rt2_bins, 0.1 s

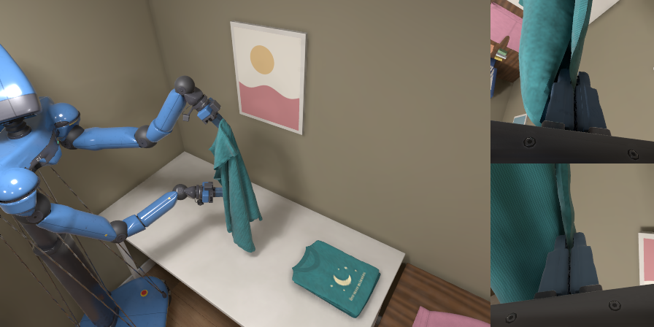R 740 80 1173, 98 2 -17, -2 100 0, 6. L 770 46 1556, 57 -13 -81, 21 98 0, 7. Base. Camera 829 -1064 2286, 0 77 -64, 99 -7 -8

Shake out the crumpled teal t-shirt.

0 128 128 128 128 128 128 255 128 128 128 128 128 128 254 128 132 126
